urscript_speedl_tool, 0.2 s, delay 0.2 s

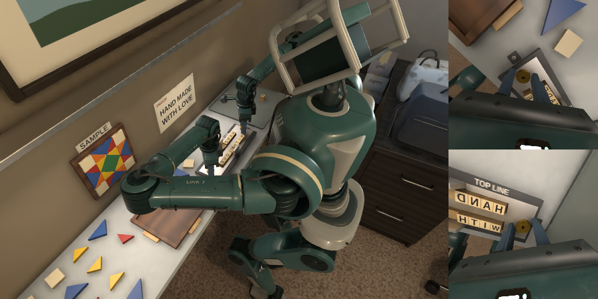R 74 760 839, 0 100 0, -2 0 100, 35. L -57 760 610, -1 100 0, -20 0 98, 34. Base. Camera 802, -1 73 68, 100 1 0

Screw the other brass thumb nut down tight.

speedl(in_tool([0.001, -0.001, -0.002, 0.01, -0.02, -2.12]), a=5) # right
rq_move(173) # right
speedl(in_tool([0.000, -0.001, 0.000, 0.01, 0.00, -2.12]), a=5) # left
rq_move(175) # left
set_base([0.000, 0.000, 0.00])
